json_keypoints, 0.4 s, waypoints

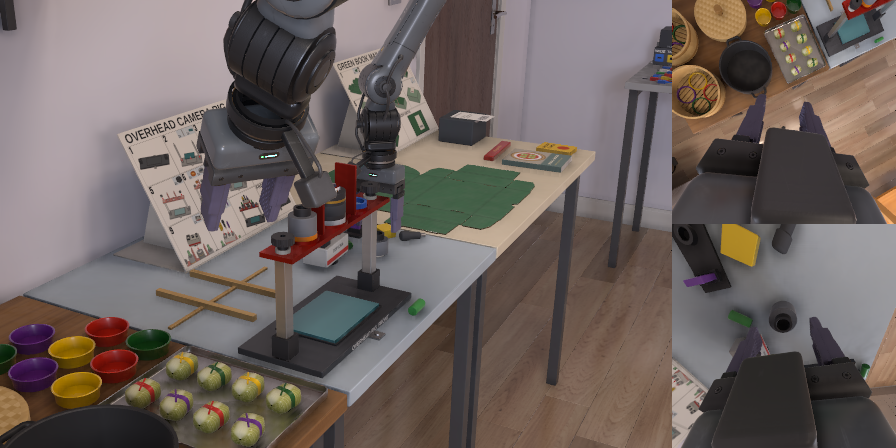R 348 -464 853, 0 0 -100, -94 33 0, 70. L 375 422 1194, 33 -46 -83, -81 -58 0, 50. Base. Camera 146 1190 1480, 16 -92 -35, -98 -17 0
{"right": {"points": [348.1, -464.4, 973.1, 390.1, -479.2, 852.9, 305.2, -449.1, 853.3]}, "left": {"points": [336.1, 476.9, 1293.2, 346.9, 401.8, 1194.0, 403.7, 442.3, 1194.0]}, "base": [0.0, 0.0, 0.000]}

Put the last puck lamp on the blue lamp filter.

{"right": {"points": [349.5, -466.0, 927.5, 391.8, -481.0, 807.4, 307.0, -450.8, 807.6]}, "left": {"points": [336.1, 477.1, 1293.3, 347.0, 401.9, 1194.1, 403.7, 442.4, 1194.1]}, "base": [0.0, 0.2, 0.000]}
